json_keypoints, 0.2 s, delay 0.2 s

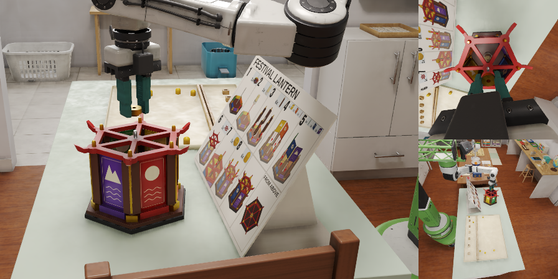R 760 140 216, 0 0 -100, 86 51 0, 29. Base. Camera 768 1096 557, -15 -91 -39, -99 15 2
{"arm": {"points": [759.7, 139.6, 336.3, 739.0, 127.3, 216.3, 780.8, 152.3, 216.4]}, "base": [0.0, 0.0, 0.000]}

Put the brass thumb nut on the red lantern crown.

{"arm": {"points": [759.5, 138.1, 315.2, 751.1, 133.2, 195.1, 768.3, 143.4, 195.2]}, "base": [0.0, 0.1, 0.000]}
